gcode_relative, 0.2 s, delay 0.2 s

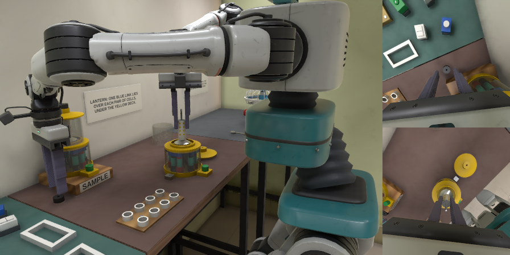R 373 1 154, 0 0 -100, -86 -51 0, 23. L 560 327 45, 0 0 -100, 96 -26 0, 47. Base. Camera -83 741 367, 48 -84 -25, -87 -49 -2

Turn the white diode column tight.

T1 G91 G1 X-0.3 Y-0.2 Z-0.2 A0.0 B0.0 C-24.2 S19.4
